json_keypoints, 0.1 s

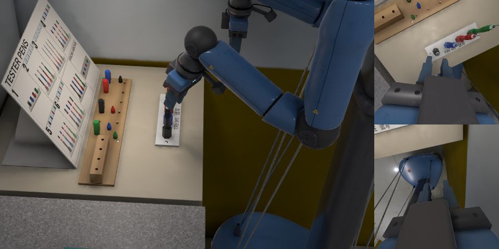R 232 -235 1007, 1 0 -100, 0 -100 0, 30. L 392 7 1005, 26 -21 -94, -59 -81 2, 23. Base. Camera 358 1171 1943, 0 -75 -66, -100 -4 5
{"right": {"points": [230.1, -234.9, 1126.7, 231.8, -210.4, 1006.6, 231.9, -259.9, 1006.7]}, "left": {"points": [360.9, 32.0, 1118.2, 379.4, -10.4, 1005.4, 404.5, 24.2, 1004.6]}, "base": [0.0, 0.0, 0.000]}

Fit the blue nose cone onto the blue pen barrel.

{"right": {"points": [231.0, -235.8, 1126.3, 232.6, -211.2, 1006.3, 232.7, -260.7, 1006.4]}, "left": {"points": [383.4, 21.9, 1148.9, 403.3, -15.9, 1034.8, 419.9, 22.9, 1032.7]}, "base": [-0.1, -0.1, 0.000]}
